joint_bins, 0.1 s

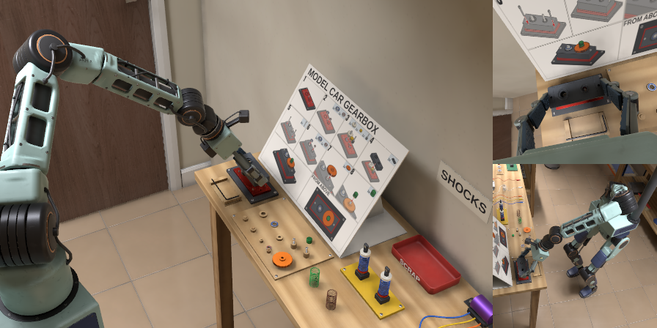R joints -55 59 -53 99 71 20 161, 665 124 49, 54 -14 -83, -25 -97 0, 111. Torso joints 361. Base. Camera -190 -873 1104, 50 60 -62, 76 -65 -1

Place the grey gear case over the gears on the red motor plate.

129 128 129 128 129 127 127 190 128 128 128 128
